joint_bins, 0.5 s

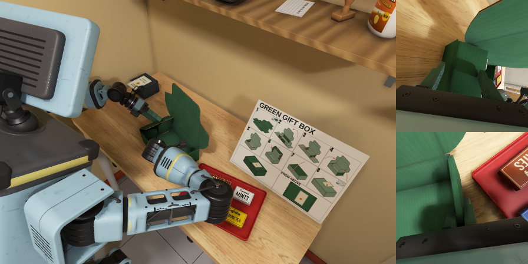R joints 101 42 -97 123 32 -90 105, 503 -199 28, 57 -20 -80, -33 -94 0, 9. L joints 88 33 -65 95 77 -49 44, 589 29 95, 31 -71 -63, -25 -70 67, 69. Torso joints 386. Base. Camera 4 -620 902, 56 40 -72, 58 -82 0

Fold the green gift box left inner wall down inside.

128 128 128 128 128 128 128 19 131 114 111 149 40 106 181 122 128 128 128 128
